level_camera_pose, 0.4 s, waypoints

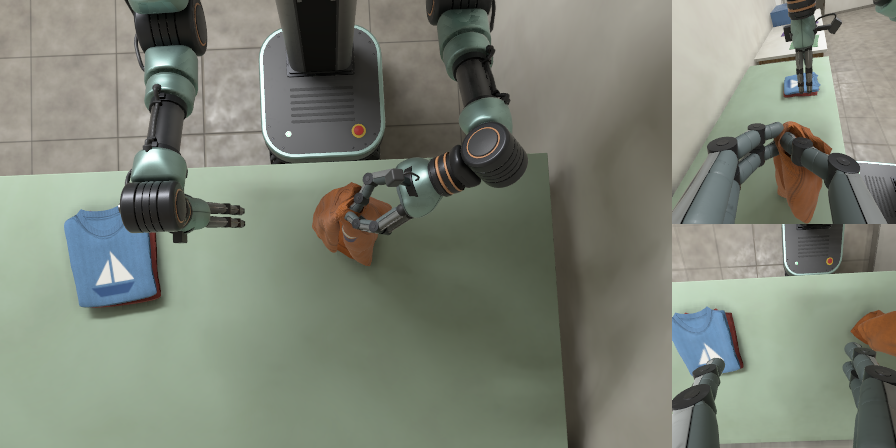R -241 948 69, 0 100 0, 100 0 5, 126, tips 0 -75 146, 12 74 147, -12 74 147. L 38 841 73, -77 57 -28, -16 25 96, 0, tips 0 4 142, 12 -8 145, -12 -9 145. Base. Camera 1215, 1 100 6, 100 -1 0
R440737267500600500600500505126t500500500i500500500m500500500 L509710268423557472484525596000t500500500i500500500m500500500 B500500500

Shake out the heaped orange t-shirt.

L506700267419549469471513595000t500485491i500514493m500516493
